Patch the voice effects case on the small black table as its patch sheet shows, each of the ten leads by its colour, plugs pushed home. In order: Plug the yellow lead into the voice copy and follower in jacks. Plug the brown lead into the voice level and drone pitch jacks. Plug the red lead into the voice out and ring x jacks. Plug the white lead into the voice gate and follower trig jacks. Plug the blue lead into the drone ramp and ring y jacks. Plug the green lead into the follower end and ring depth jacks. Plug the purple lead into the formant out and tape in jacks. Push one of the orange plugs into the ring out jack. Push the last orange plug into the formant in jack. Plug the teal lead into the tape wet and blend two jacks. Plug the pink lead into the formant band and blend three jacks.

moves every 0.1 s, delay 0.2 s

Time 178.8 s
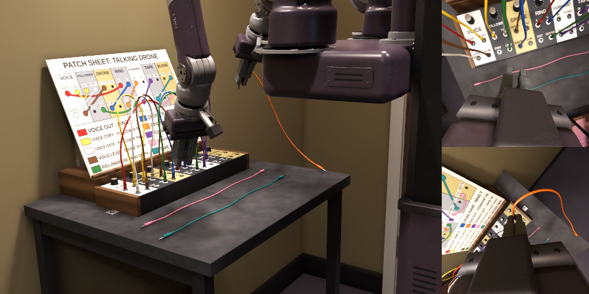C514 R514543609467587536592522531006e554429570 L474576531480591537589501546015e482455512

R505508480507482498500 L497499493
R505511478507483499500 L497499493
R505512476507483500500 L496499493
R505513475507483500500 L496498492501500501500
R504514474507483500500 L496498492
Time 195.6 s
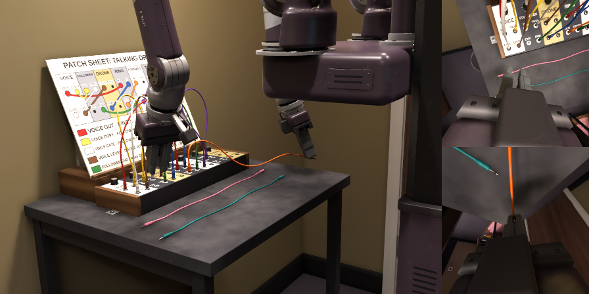C514 R559590586530595498485507599005e546464585 L463575513480591537588500547015e470454493

R489488495493498517500
R488489495494498517500
R486491494495498518500
R484492494496499519500
R482493494497500519500
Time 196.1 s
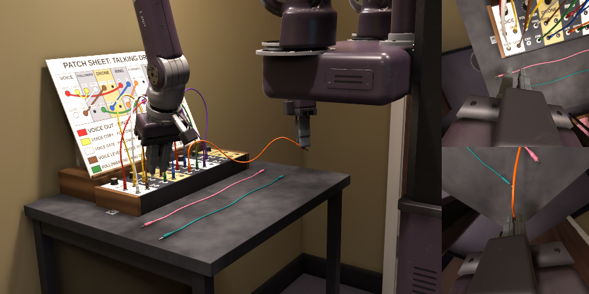C514 R552583584499599487478513597005e552455595 L463575513480591537588500547015e470454493

R480494495498501519500
R477495496499503519500
R475496496500504519500
R473497497500504519500
R472498498499504519500
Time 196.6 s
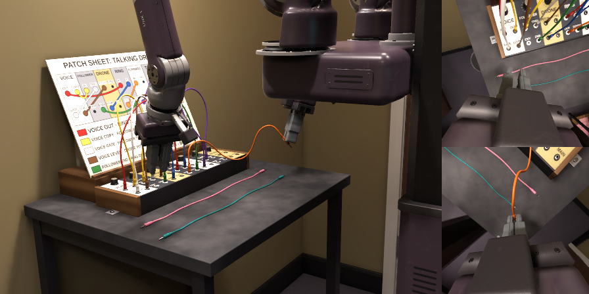C514 R541579582465592484477507597005e558457598 L463575513480591537588500547015e470454493

R469498498499504519500
R466499499499504519500
R464500499498504518500
R462500499498503517500
R460500498499502514500
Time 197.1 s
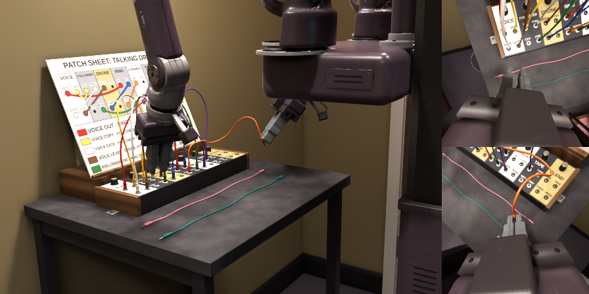C514 R523579581435575487483501598005e555468600 L463575513480591537588500547015e470454493

R459501496499501510500
R459501494
R459502492500500502500
R459502492
R461502492
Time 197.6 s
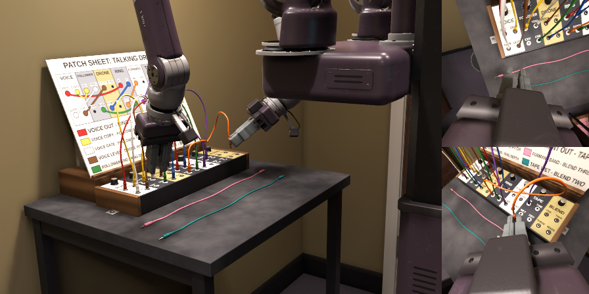C514 R501579580422562488485500599005e540475592 L463575513480591537588500547015e470454494

R467504493
R474506494
R483507497
R492508498
R498506499
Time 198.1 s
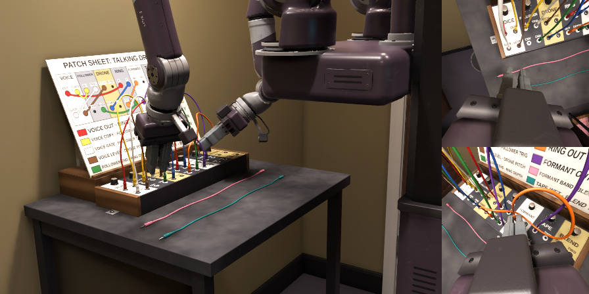C514 R483582577422561488485500599005e530477583 L463575513480591537588500547015e470454493

R500503500
R501501500
hold
hold
hold
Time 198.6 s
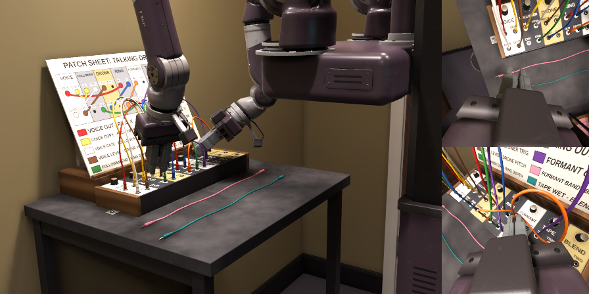C514 R481584577422561488485500599005e529479583 L463575513480591537588500547015e470454493

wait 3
R499504499
R498508498
R498507499
R500504500
R501502500
